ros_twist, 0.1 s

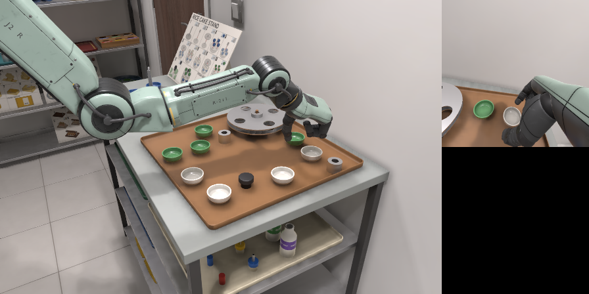R 723 -268 88, 22 24 -94, 80 -59 3, 42, tips 20 14 149, 19 98 150, 8 53 90, -13 49 80. Base. Camera -34 -709 562, 61 61 -51, 69 -72 -3

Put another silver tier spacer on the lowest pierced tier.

twist: {linear: {x: 0.027, y: -0.220, z: -0.011}, angular: {x: 0.05, y: -0.04, z: -0.17}}
gripper: {position: 0.042}
thumb: {thumb_x: 0.000, thumb_y: 0.000, thumb_z: 0.000}
index: {index_x: 0.000, index_y: 0.000, index_z: 0.000}
middle: {middle_x: 0.000, middle_y: 0.000, middle_z: 0.000}
ring: {ring_x: 0.000, ring_y: 0.000, ring_z: 0.000}
cmd_vel: {linear: {x: 0.000, y: 0.000}, angular: {z: 0.00}}
